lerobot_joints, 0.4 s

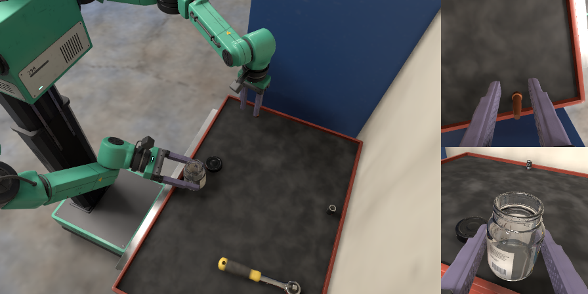R joints 70 43 -123 103 -36 -55 -54, 541 -52 37, 91 28 -31, 29 -96 0, 59. L joints 87 27 -89 62 87 -87 115, 596 196 84, 2 0 -100, -99 17 -2, 34. Torso joints 875. Camera 755 -430 818, -21 52 -83, 91 41 3
{"right_j1.pos": 70.2, "right_j2.pos": 43.1, "right_j3.pos": -122.9, "right_j4.pos": 103.1, "right_j5.pos": -36.2, "right_j6.pos": -54.5, "right_j7.pos": -54.2, "right_grip.pos": 74, "left_j1.pos": 86.9, "left_j2.pos": 27.2, "left_j3.pos": -89.4, "left_j4.pos": 61.6, "left_j5.pos": 87.4, "left_j6.pos": -86.9, "left_j7.pos": 114.7, "left_grip.pos": 42, "t1.pos": 875.4}

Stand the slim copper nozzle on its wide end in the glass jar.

{"right_j1.pos": 70.6, "right_j2.pos": 43.5, "right_j3.pos": -122.8, "right_j4.pos": 103.8, "right_j5.pos": -35.8, "right_j6.pos": -54.5, "right_j7.pos": -54.7, "right_grip.pos": 61, "left_j1.pos": 87.1, "left_j2.pos": 28.6, "left_j3.pos": -88.8, "left_j4.pos": 53.3, "left_j5.pos": 87.5, "left_j6.pos": -86.8, "left_j7.pos": 104.9, "left_grip.pos": 42, "t1.pos": 872.4}
